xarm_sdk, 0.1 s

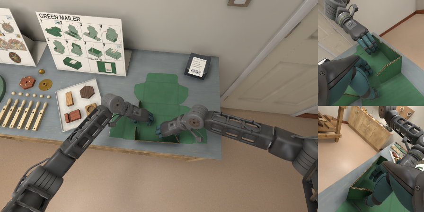R 363 -47 859, -1 -2 -100, -14 99 -2, 53, tips 14 12 124, 21 80 125, 4 80 126, -13 81 121. L 429 88 839, -3 2 -100, 7 100 2, 53, tips 15 -13 125, 21 -80 125, 4 -81 125, -12 -81 122. Base. Head 0 69. Camera 217 0 1617, 36 0 -93, 0 -100 0
right.set_servo_cartesian([362.5, -46.7, 858.8, -179.1, -0.5, -172.1])
right.set_gripper_position(473)
right.move_thumb(14.0, 11.9, 124.5)
right.move_index(20.9, 80.4, 125.2)
right.move_middle(4.2, 80.3, 125.6)
right.move_ring(-12.7, 80.7, 121.4)
left.set_servo_cartesian([428.9, 88.1, 838.6, 178.9, -1.9, 176.2])
left.set_gripper_position(468)
left.move_thumb(14.7, -13.1, 124.6)
left.move_index(21.2, -80.4, 125.5)
left.move_middle(3.9, -81.3, 125.4)
left.move_ring(-12.5, -80.9, 121.6)
base.move(0.0, 0.0, 0.0)
head.move(-0.1, 68.7)

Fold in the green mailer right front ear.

right.set_servo_cartesian([349.4, -24.3, 856.6, -179.4, -0.4, -185.9])
right.set_gripper_position(460)
right.move_thumb(13.9, 13.2, 124.4)
right.move_index(20.9, 80.6, 125.2)
right.move_middle(4.2, 80.4, 126.0)
right.move_ring(-12.9, 80.5, 121.2)
left.set_servo_cartesian([423.8, 91.8, 825.4, 176.9, -3.1, 176.4])
left.set_gripper_position(510)
left.move_thumb(14.8, -12.9, 124.6)
left.move_index(21.1, -81.1, 125.4)
left.move_middle(3.1, -90.2, 129.2)
left.move_ring(-12.5, -80.8, 121.6)
base.move(0.0, -0.2, 0.0)
head.move(0.1, 68.7)
